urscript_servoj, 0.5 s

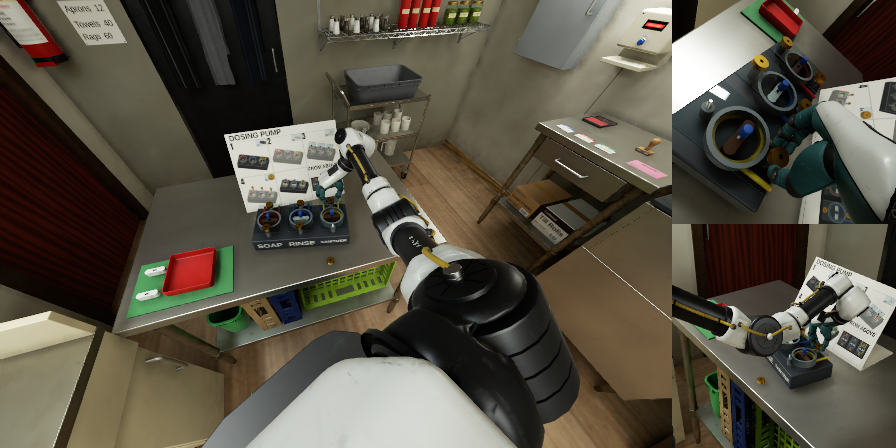R joints 41 34 60 63 -96 -74, 522 -423 106, 0 0 -100, 45 90 0, 20, tips 16 28 124, 25 63 125, 5 63 125, -10 43 56, -22 42 51. Torso joints 444. Base. Head -40 50. Camera 51 -55 682, 49 -41 -77, -64 -77 0
servoj([0.7144, 0.6007, 1.0405, 1.0937, -1.6777, -1.2901])
rq_move(202)
set_thumb([0.016, 0.028, 0.124])
set_index([0.025, 0.063, 0.125])
set_middle([0.005, 0.063, 0.125])
set_ring([-0.010, 0.043, 0.056])
set_little([-0.022, 0.042, 0.051])
set_torso([0.444])
set_base([0.000, 0.000, 0.0000])
set_head([-0.6981, 0.8715])

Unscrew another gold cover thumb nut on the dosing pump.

servoj([0.3487, 0.6435, 1.5481, 0.8197, -1.2865, -0.2974])
rq_move(168)
set_thumb([0.016, 0.023, 0.124])
set_index([0.024, 0.070, 0.125])
set_middle([0.006, 0.071, 0.125])
set_ring([-0.010, 0.041, 0.060])
set_little([-0.022, 0.040, 0.056])
set_base([0.000, 0.000, 0.0001])
